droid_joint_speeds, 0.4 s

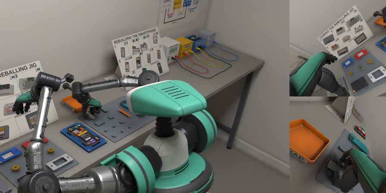R joints 124 8 -124 63 96 -100 134, 627 -137 7, -1 -1 -100, 3 -100 0, 9, tips 18 30 107, 18 63 108, 6 45 65, -10 42 57, -22 41 52. L joints 145 74 -84 112 94 -98 38, 457 301 281, 0 0 -100, -100 0 0, 96, tips 15 12 123, 21 -106 124, 4 -106 125, -13 -107 122, -28 -104 102. Torso joints 148. Base. Camera -490 939 1055, 51 -70 -50, -75 -65 12

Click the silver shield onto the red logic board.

[0.00, 0.01, 0.00, 0.01, 0.00, 0.00, 0.01, 0.86, 0.000, -0.010, 0.002, -0.001, 0.016, 0.003, 0.000, 0.000, 0.002, 0.000, -0.001, 0.003, 0.000, 0.000, 0.000, 0.00, 0.00, 0.00, 0.00, 0.00, 0.00, 0.00, 0.00, 0.000, 0.000, 0.000, 0.000, 0.000, 0.000, 0.000, 0.000, 0.000, 0.000, 0.000, 0.000, 0.000, 0.000, 0.000, 0.000, 0.000, 0.000, 0.000]
